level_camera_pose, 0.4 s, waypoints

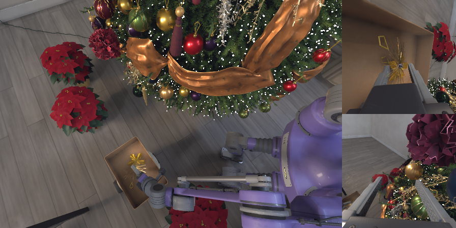R 208 71 419, -85 43 32, 29 -13 95, 80. L -133 910 54, -50 74 44, -55 -67 50, 44. Camera 1356, 5 93 38, 100 -5 0
R552518355415543532529487595080 L467728263450574544445433550044

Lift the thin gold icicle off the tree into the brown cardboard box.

L476724256450575544445433550044
